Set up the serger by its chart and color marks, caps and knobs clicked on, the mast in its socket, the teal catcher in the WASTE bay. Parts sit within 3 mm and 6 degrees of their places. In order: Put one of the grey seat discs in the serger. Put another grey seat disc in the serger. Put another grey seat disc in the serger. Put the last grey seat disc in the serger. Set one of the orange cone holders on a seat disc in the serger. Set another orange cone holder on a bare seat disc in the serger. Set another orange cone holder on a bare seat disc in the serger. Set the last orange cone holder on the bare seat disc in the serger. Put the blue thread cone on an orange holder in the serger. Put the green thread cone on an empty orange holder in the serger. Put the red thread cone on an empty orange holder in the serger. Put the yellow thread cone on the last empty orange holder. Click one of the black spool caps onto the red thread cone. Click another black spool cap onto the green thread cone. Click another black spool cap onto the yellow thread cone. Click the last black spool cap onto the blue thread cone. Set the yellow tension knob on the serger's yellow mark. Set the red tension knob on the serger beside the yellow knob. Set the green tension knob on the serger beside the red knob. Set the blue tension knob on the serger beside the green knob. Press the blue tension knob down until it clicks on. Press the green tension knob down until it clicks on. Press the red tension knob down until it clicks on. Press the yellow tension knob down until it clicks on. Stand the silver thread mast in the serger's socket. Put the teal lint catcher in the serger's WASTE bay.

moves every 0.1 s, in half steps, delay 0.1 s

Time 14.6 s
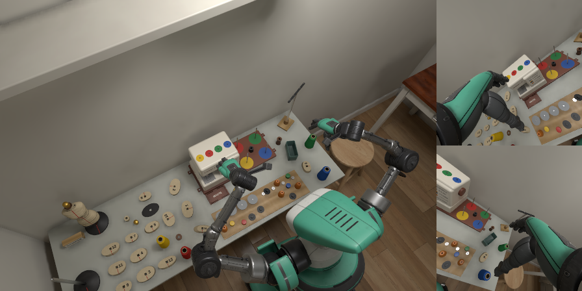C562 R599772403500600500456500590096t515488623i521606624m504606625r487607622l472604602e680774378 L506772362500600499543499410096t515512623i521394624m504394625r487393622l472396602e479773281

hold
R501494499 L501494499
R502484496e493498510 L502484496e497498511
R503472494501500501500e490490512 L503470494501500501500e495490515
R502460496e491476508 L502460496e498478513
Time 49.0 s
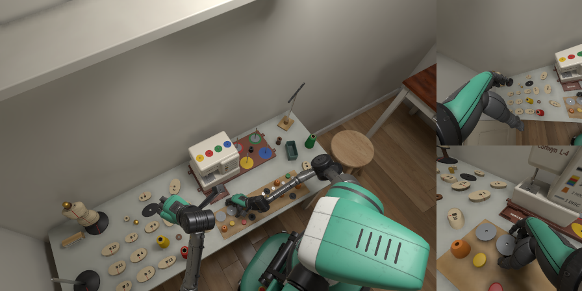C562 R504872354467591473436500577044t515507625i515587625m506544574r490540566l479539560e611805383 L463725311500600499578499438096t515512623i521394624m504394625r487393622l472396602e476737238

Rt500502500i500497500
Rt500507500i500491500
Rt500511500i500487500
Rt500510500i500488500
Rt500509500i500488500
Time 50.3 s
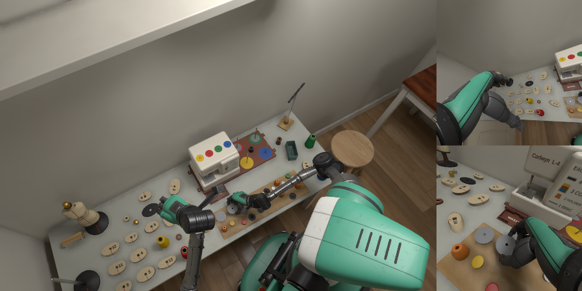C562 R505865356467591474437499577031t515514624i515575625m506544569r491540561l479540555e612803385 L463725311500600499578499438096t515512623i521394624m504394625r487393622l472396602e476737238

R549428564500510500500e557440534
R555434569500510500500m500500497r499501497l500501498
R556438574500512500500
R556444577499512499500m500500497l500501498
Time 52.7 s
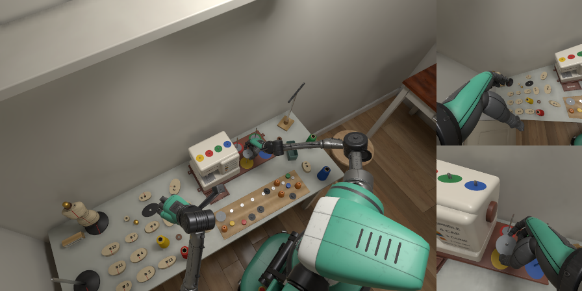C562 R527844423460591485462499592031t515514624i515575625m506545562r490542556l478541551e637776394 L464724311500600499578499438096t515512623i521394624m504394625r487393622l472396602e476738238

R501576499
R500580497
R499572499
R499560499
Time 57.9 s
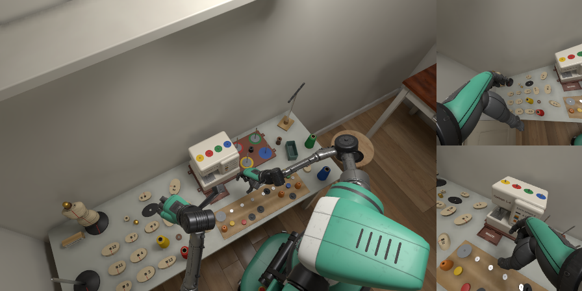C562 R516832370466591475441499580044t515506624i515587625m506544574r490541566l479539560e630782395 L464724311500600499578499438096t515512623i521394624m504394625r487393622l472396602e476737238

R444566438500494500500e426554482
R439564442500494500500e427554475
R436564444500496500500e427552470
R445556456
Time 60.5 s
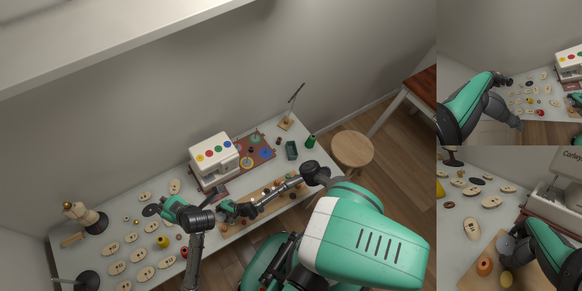C562 R490871346467591473436500577031t515514625i515577626m506544574r490541566l479539560e597808377 L464725311500600499578499438096t515512623i521394624m504394625r487393622l472396602e476737238

Rt501505499i501493499m500500497r500500497l500500498
R500500500t500507499i501492498l501500497
R500496500t500511499i501489498m500500497r500500497
R504476502m500500497r500500497l501501497
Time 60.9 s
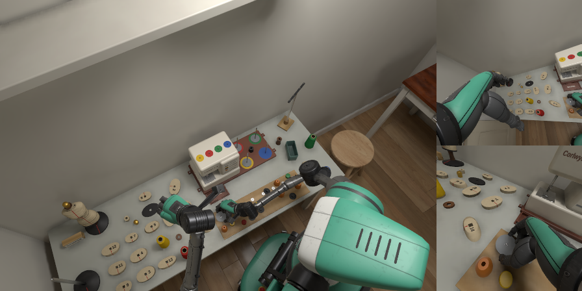C562 R490872346468591473436500577031t515514625i515576625m506544571r490541564l479539557e597808378 L463725311500600499578499438096t515512623i521394624m504394625r487393622l472396602e476737238

R511454509m500500497
R530438526500498500500t500509499m500500497r500500497l500500498
R551432545500494500500m500500497r500500497l500500498
R566436558500490500500e575442556
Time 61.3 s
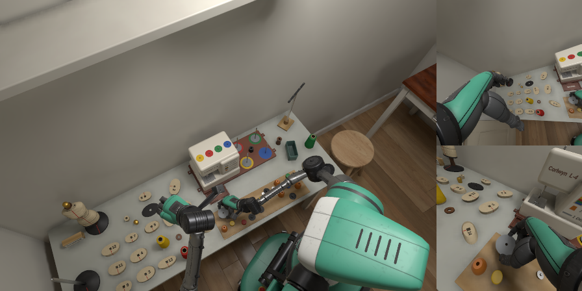C562 R495861350468591473436500576030t515515625i515575625m506544568r491541560l479540555e600805382 L463725311500600499578499438096t515512623i521394624m504394625r487393622l472396602e476737238

R572444564500488500500t500510499m500500497r499501497l500501498e582434552
R572450570499488499500e588432541
R569452573499488499500e590428531
R569456575500486500500m500501498r500501498l500501499
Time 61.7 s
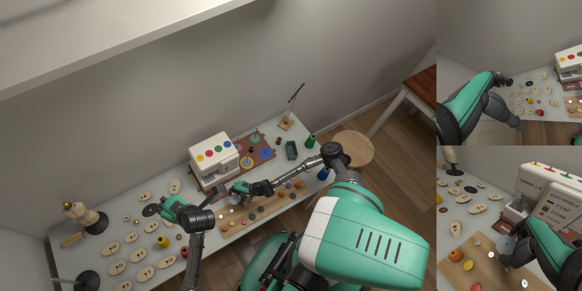C562 R510849364470591471429500571030t515514625i515575625m506544565r490541557l479541552e618792392 L464724311500600499578499438096t515512623i521394624m504394625r487393622l472396602e476738238

R567458580500484500500
R564462582499484499500
R561464585499484499500
R560466587499486499500
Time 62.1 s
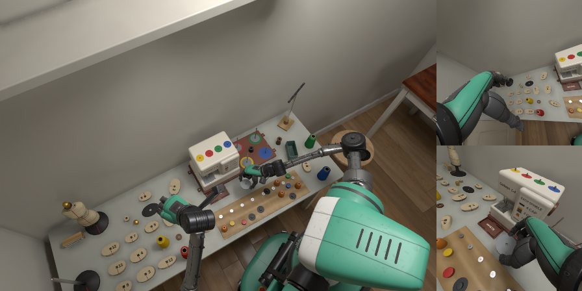C562 R524841381474591468422500562031t515514625i515575625m506545563r490542556l478541551e636777395 L464725311500600499578499438096t515512623i521394624m504394625r487393622l472396602e476737238

R557468589499486499500
R555472591500486500500
R554474592500484500500
R553478593500486500500
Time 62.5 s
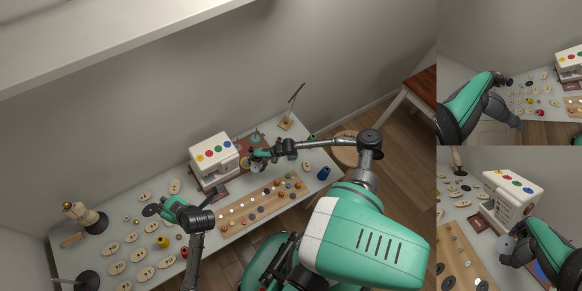C562 R536834401477591465416500554031t515514625i515575625m506545563r490542556l478542551e647766392 L464725311500600499578499438096t515512623i521394624m504394625r487393622l472396602e476737238

R551482595500486500500
R550490596499486499500
R547496596499488499500
R541508590500492500500
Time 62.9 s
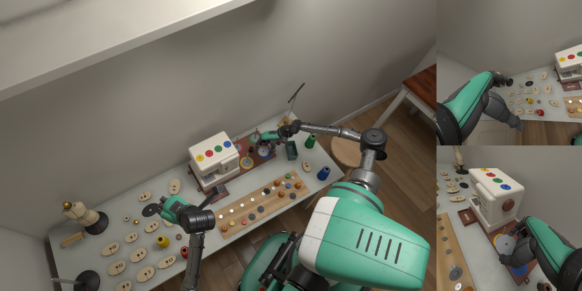C562 R547831422481591463411500546031t515514625i515575625m506545563r490542556l478542551e650764391 L464724311500600499578499438096t515512623i521394624m504394625r487393622l472396602e476737238

R536520579500494500500
R527532555
R515538530501498499500
R505524511
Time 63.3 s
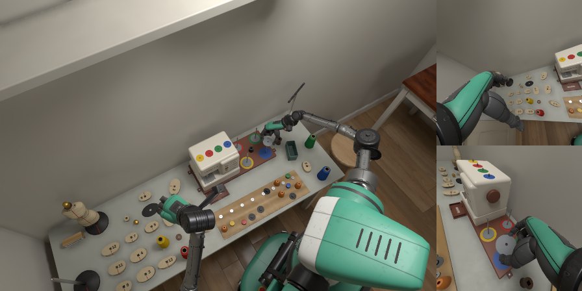C562 R554836437482591461409500542031t515514625i515575625m506545563r490542556l478542551e645768393 L464725311500600499578499438096t515512623i521394624m504394625r487393622l472396602e476737238

hold
R500500500
hold
hold
R499508501499500501500
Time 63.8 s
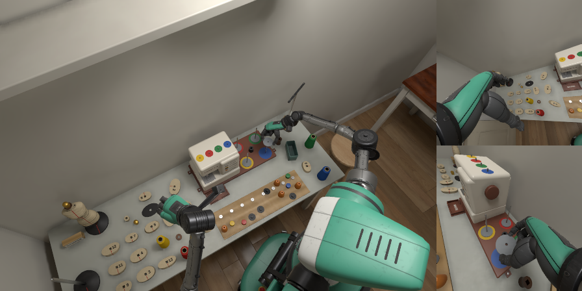C562 R554838438483591462409500542031t515514625i515575625m506545563r490542556l478542551e644769394 L464724311500600499578499438096t515512623i521394624m504394625r487393622l472396602e476737238

R499518501497500503500
R499522501
R500524500e491502503
R499538499
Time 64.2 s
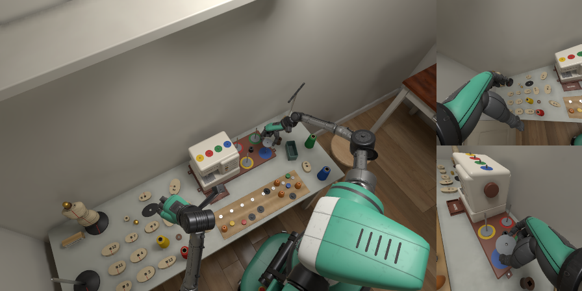C562 R554842438481590461409500542031t515514625i515575625m506545563r490542556l478542551e642771394 L464725311500600499578499438096t515512623i521394624m504394625r487393622l472396602e476737238

R500556500
R500576497
R499582499
R500576500
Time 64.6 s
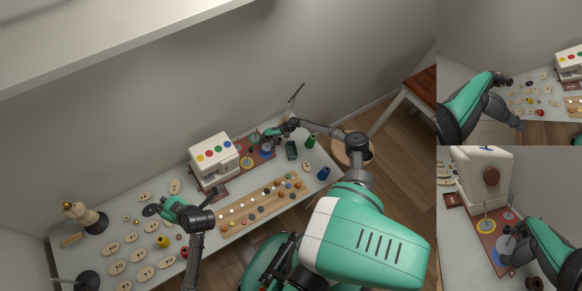C562 R553856438481590461409500542031t514514625i515575625m506545563r490542556l478542551e638775394 L464725311500600499578499438096t515512623i521394624m504394625r487393622l472396602e476737238

R500564500
R499546499
R499528499
R499514499
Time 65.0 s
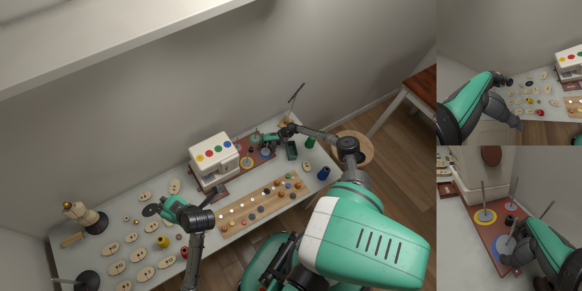C562 R553867438481590461409500542031t514514625i515575625m506545563r490542556l478542551e632783394 L464725311500600499578499438096t515512623i521394624m504394625r487393622l472396602e476737238

hold
hold
hold
R500500500
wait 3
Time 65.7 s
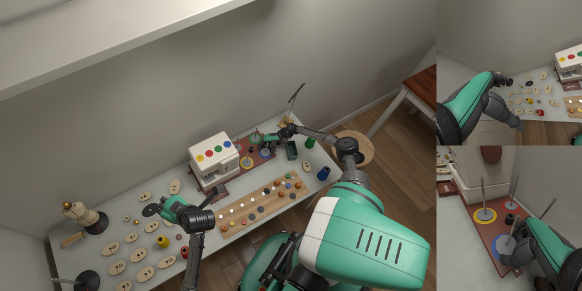C562 R553869438481590461409500542031t515514625i515575625m506545563r490542556l478542551e631784394 L464724311500600499578499438096t515512623i521394624m504394625r487393622l472396602e476737238

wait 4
Rt501510499i501491499r500501500
Rt500505500i500496500
Rt500499500i500501500r500499500
Rr500499500
R500500500t500498500i500501500
Rt500498500i500502500
Rt500496500i500503500
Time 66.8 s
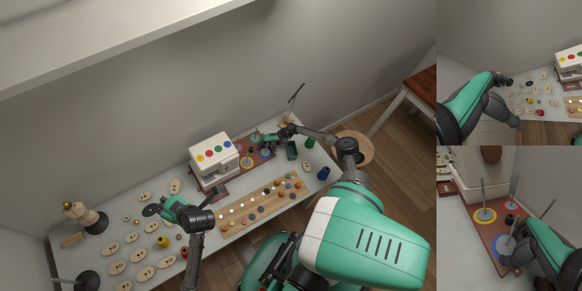C562 R553869438481590461409500542034t515512625i515577626m506545563r490542556l478542551e631784394 L464725311500600499578499438096t515512623i521394624m504394625r487393622l472396602e476737238

Rt500492500i500510500m500499505r500499502l500499503
Rt500492500m500498507r500499506
Rm500498507r500499505
Rt500500499m500500506l501498503
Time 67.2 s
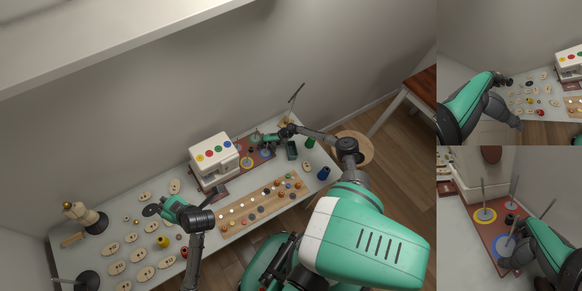C562 R553869438481590461409499542045t515504625i515586626m506543568r490540560l478541554e631784393 L464725311500600499578499438096t515512623i521394624m504394625r487393622l472396602e476737238

R501488504t500501500i500499500m500501505r500500505l501499505
R507472510t500506500i500494500m500501502r500500503l501499504
R515454519500498500500t500502500i500499500m500500501r500500503l500500503
R525444526500494500500t500505500i500497500l500500501
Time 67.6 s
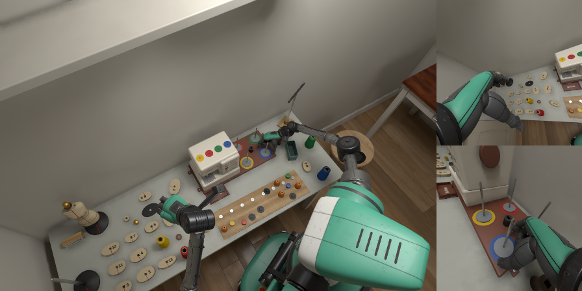C562 R554865440481590461409499542041t515507625i515583626m506544574r490540565l479539559e632783394 L463725311500600499578499438096t515512623i521394624m504394625r487393622l472396602e476737238

R545442524500488500500t500499500i500503500m500500501
R570444513500478500500t500499500
R582452491500470500500
R577458463500466500500
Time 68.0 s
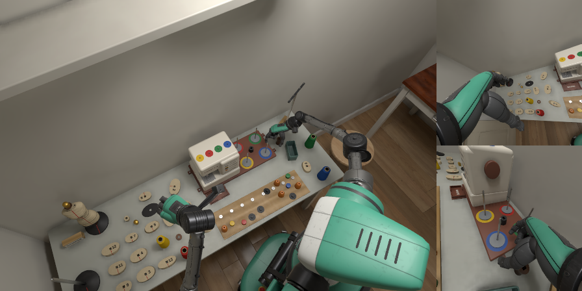C562 R566853443486591460405499531042t515508624i515586626m506544574r490540566l479539559e637777394 L463725311500600499578499438096t515512623i521394624m504394625r487393622l472396602e476737238

R564468440499462499500
R550474428497462500500
R538482420497462500500
R531488413499462499500
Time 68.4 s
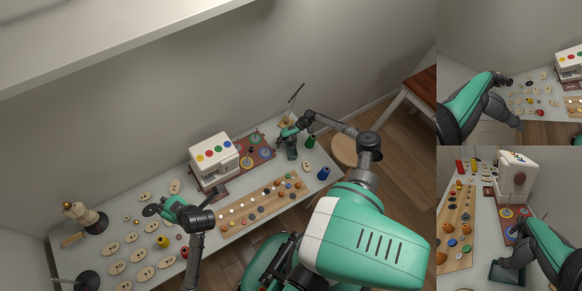C562 R578847433496591458400499508043t515507624i515586626m506544574r490540566l479539559e647770392 L464724311500600499578499438096t515512623i521394624m504394625r487393622l472396602e476737238

R528496407499462499500
R528502402497462500500
R525512399497466500500
R524522400499470499500
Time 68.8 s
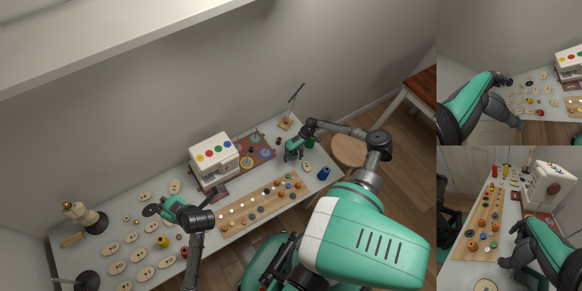C562 R586846411509591459403500477043t515507624i515586626m506544574r490540566l479539559e655762388 L464725311500600499578499438096t515512623i521394624m504394625r487393622l472396602e476737238

R522530416500478500500
R516530441499488501500
R509522466
hold
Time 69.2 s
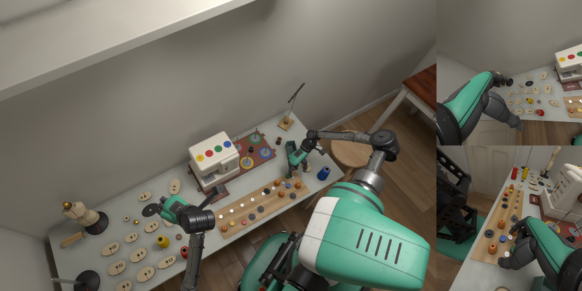C562 R591852395515591461407500464043t515507624i515586626m506544574r490540566l479539559e658759386 L464724311500600499578499438096t515512623i521394624m504394625r487393622l472396602e476737238

R501502499
hold
hold
R500514494t500505500i500495500
R505536485i500491500
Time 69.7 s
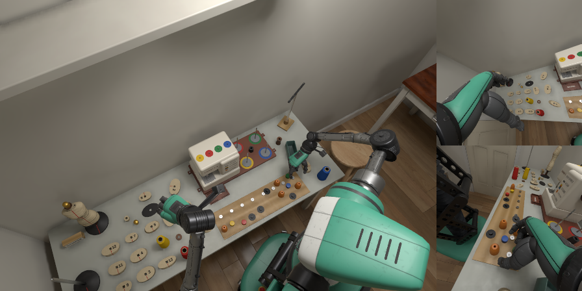C562 R591853395515591460407499464043t515507624i515586626m506544574r490540566l479539559e658759386 L464725311500600499578499438096t515512623i521394624m504394625r487393622l472396602e476737238

R509554478i500496500
R509560475t500504500i500496500
R509558475
R510548479t500503500
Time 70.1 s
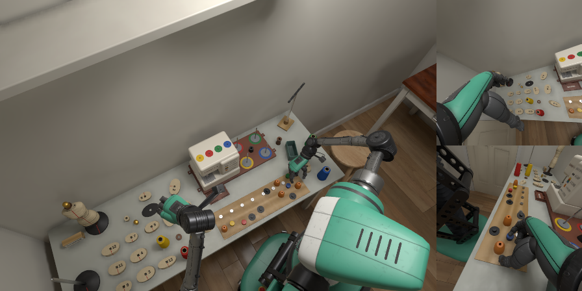C562 R592861391515590460407499464035t515512624i515579626m506544574r490540566l479539559e656763387 L464725311500600499578499438096t515512623i521394624m504394625r487393622l472396602e476737238

R506532486t500501500i500497500
Rt501507499i501491499m500500498r500500499l500500499
Rt500502500i500498500m499500500r500500501l501500500
R500498500i500502500r500500501
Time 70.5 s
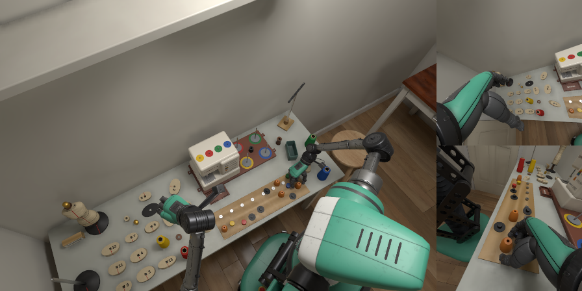C562 R594870387515590460407499464028t515516624i515574625m506544574r490540566l479539559e655766388 L464724311500600499578499438096t515512623i521394624m504394625r487393622l472396602e476737238

Rt500499500i500501500m500500501l500500501
Rt500506500i500492500
Rt500511500i500488500
Rt500512500i500488500
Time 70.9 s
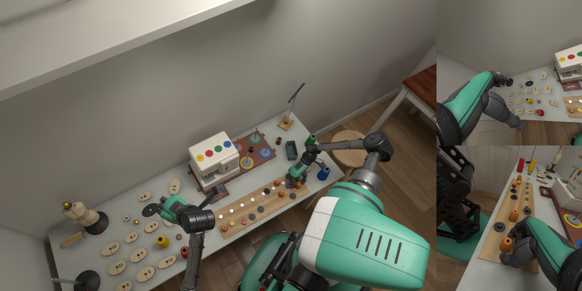C562 R594870387515591460407499464025t515519624i515572625m506543574r490540566l479539560e655766388 L464725311500600499578499438096t515512623i521394624m504394625r487393622l472396602e476737238

Ri500497500
Rt500504499i501493498m500500499r500500499l500500499
Rt501511497i502486496m500500497r500500497l501500497
Rt501515495i503481493
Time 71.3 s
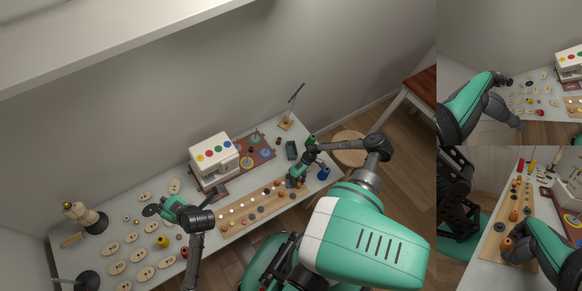C562 R594870387515591460407499464016t515524625i515567626m506543574r490540566l479539560e655766388 L464724311500600499578499438096t515512623i521394624m504394625r487393622l472396602e476737238

Rt501516495i502483494m500500497r500500497l501501497
R499486501t502519495i503482494m500500497r500500497l501500497
R496462504t502520495i503483495m500500497r500500497l500500498
R483442514500508500500m500500497r500500497l500500498
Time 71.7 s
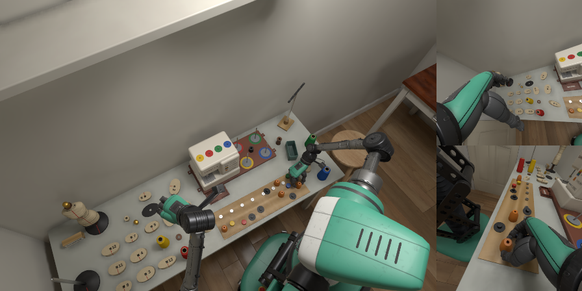C562 R593869387515591460407499464016t515523624i515564625m506544570r490540562l479540556e655765388 L464725311500600499578499438096t515512623i521394624m504394625r487393622l472396602e476737238

R464430529500520500500
R445430541500528500500m500500497r500500497l500501498
R434442549500532500500
R432454553500536500500m500500497r499501498l500501498
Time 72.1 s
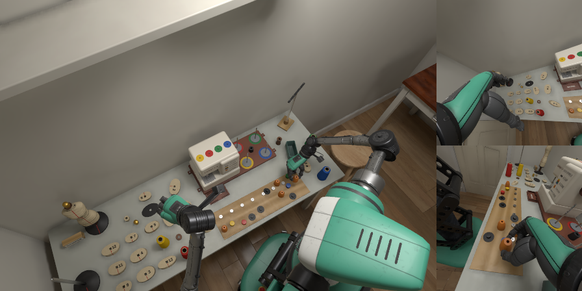C562 R586855393510591459403500476015t515524624i516565625m506544567r491540559l479540553e658759387 L464724311500600499578499438096t515512623i521394624m504394625r487393622l472396602e476737238

R435462551500538500500
R439466549501538501500
R441468545501538501500m500501498r500501499l500501499
R442472544501538501500
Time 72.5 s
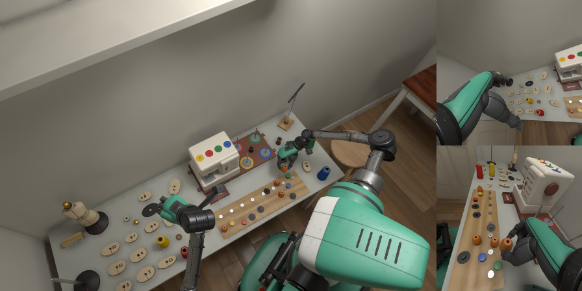C562 R571847404498591458400500503015t515524624i516565626m507544564r490541557l479541552e656760387 L464725311500600499578499438096t515512623i521394624m504394625r487393622l472396602e476737238

R444472542501536501500
R445472544500536500500r500502499
R445472541500538500500
R445474541501538501500
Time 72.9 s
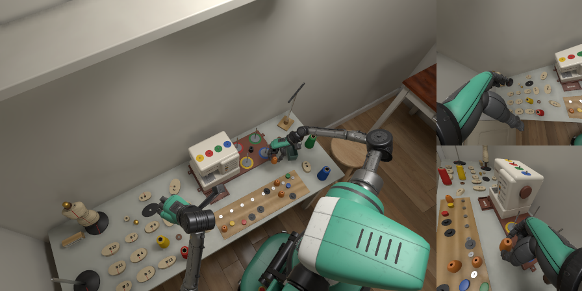C562 R559841413487590459405500530016t515524624i516565626m507545562r490542556l478542551e654762389 L464724311500600499578499438096t515512623i521394624m504394625r487393622l472396602e476737238

R444472539501538501500
R444472542500538500500e477510514
R442470544501538501500
R439470546503538500500
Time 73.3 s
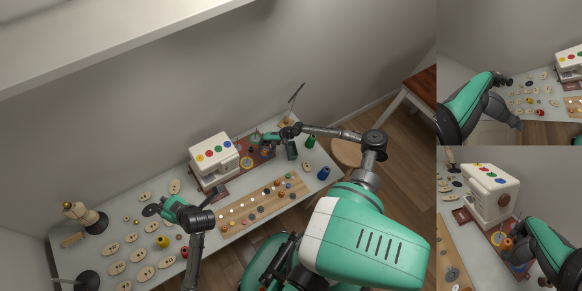C562 R546835422476590464417500555016t515524624i516565626m507545562r490543556l478542551e650765391 L464724311500600499578499438096t515512623i521394624m504394625r487393622l472396602e476737238

R438472545500538500500
R432472550500538500500
R426476556501538501500
R423494559503534500500t503519495
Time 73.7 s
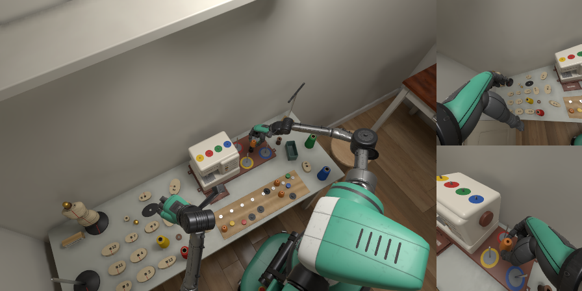C562 R532829433468590472435500576016t515524624i516565626m507545562r490543556l478542551e641769395 L464724311500600499578499438096t515512623i521394624m504394625r487393622l472396602e476737238

R423516559501530499500
R439532546500522500500
R462542530
R484534515
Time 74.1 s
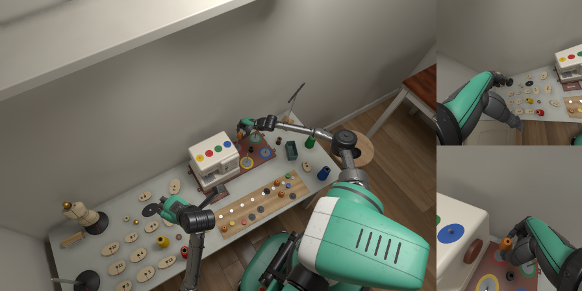C562 R516830445462590480452500588016t516524624i516565626m507545562r490543556l478542551e624776398 L463725311500600499578499438096t515512623i521394624m504394625r487393622l472396602e476738238

hold
R503504500
hold
hold
